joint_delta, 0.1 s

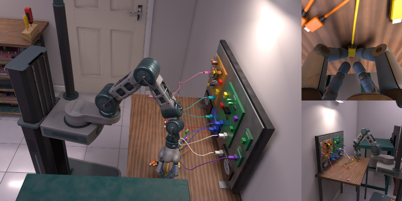R joints -3 11 33 118 25 23 24, 563 -172 25, 1 -40 -92, 74 -61 28, 21, tips 0 -23 157, 23 0 157, 0 17 155, -17 0 155. Torso joints 581. Base. Camera 528 -918 1068, -9 78 -62, 98 18 9

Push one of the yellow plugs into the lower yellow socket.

R494498500499511501505509t500494500i505500500m500506501r494500501 B500500500
